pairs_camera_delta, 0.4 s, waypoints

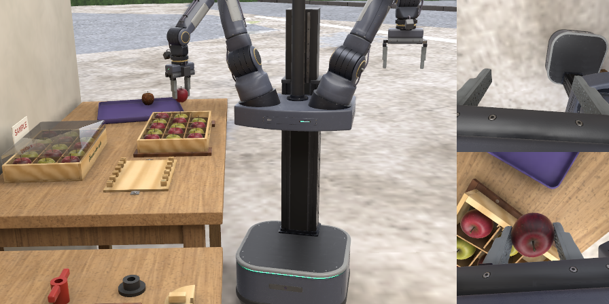R -185 -226 2217, 2 95 31, 71 -23 66, 53. L 594 -296 1925, 3 95 31, -96 -6 26, 110. Base. Camera 578, -3 -95 -31

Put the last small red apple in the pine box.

R: position x=+63 y=+25 z=-67 rotation rx=-0.3 ry=+0.2 rz=-0.2 grip=-6 | L: position x=+0 y=+0 z=+0 | base forward=+0 left=+0 turn_left=+0.0
